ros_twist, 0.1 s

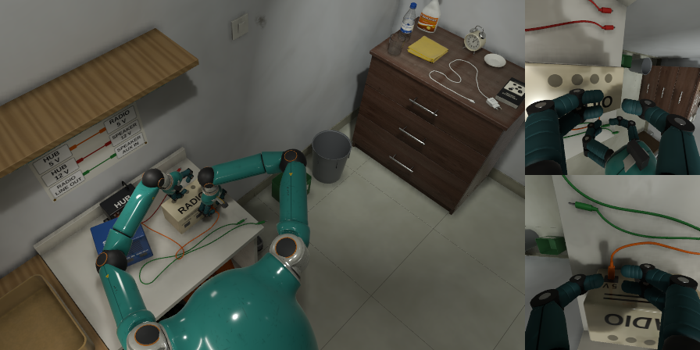R 514 -210 82, 10 -8 -99, -24 97 -10, 21, tips 0 -20 130, 12 18 131, -12 19 130. L 609 -150 169, 22 -54 -81, 15 -81 57, 22, tips 0 20 129, 12 -19 130, -12 -19 131. Base. Camera -381 193 1553, 50 -35 -80, -58 -82 0

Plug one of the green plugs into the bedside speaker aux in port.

right_twist: {linear: {x: -0.025, y: -0.018, z: -0.007}, angular: {x: 0.14, y: -0.10, z: -0.26}}
right_gripper: {position: 0.022}
right_thumb: {thumb_x: 0.000, thumb_y: 0.000, thumb_z: 0.000}
right_index: {index_x: 0.000, index_y: 0.000, index_z: 0.000}
right_middle: {middle_x: 0.000, middle_y: 0.000, middle_z: 0.000}
left_twist: {linear: {x: 0.000, y: 0.000, z: 0.000}, angular: {x: 0.00, y: 0.00, z: 0.00}}
left_gripper: {position: 0.022}
left_thumb: {thumb_x: 0.000, thumb_y: 0.000, thumb_z: 0.000}
left_index: {index_x: 0.000, index_y: 0.000, index_z: 0.000}
left_middle: {middle_x: 0.000, middle_y: 0.000, middle_z: 0.000}
cmd_vel: {linear: {x: 0.000, y: 0.000}, angular: {z: 0.00}}
